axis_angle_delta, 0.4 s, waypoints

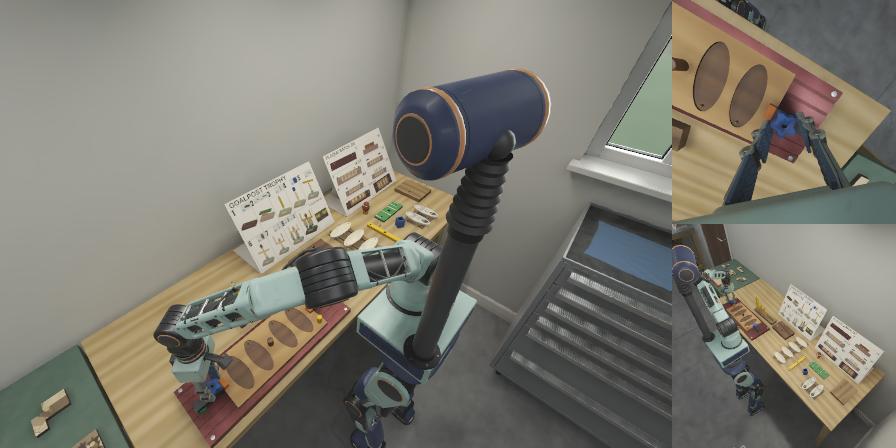R 300 517 82, 0 1 -100, -69 72 1, 43. Base. Camera -179 559 942, 51 -56 -65, -74 -67 0

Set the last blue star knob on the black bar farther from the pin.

position: -0.2 -0.1 -0.3; gripper: 5.5
base: 0.0 0.0 0.0
